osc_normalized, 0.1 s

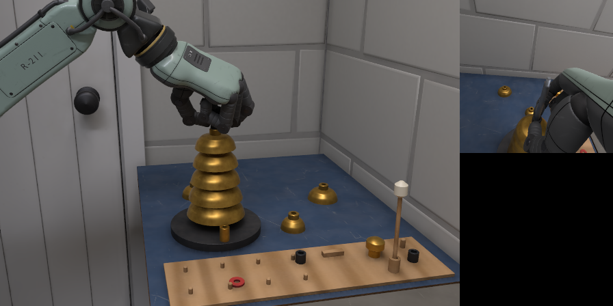R 597 -6 185, 18 38 -91, 91 -42 0, 5, tips 23 38 129, 26 69 131, 8 54 76, -13 52 68. Base. Camera 410 -749 400, 26 91 -32, 96 -27 0

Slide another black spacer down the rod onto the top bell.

[-0.010, -0.014, 0.009, 0.000, 0.000, 0.000, 0.91, 0.000, 0.000, 0.000, 0.000, 0.006, 0.002, 0.000, 0.000, 0.000, 0.000, 0.000, 0.000, 0.000, 0.000, 0.000]
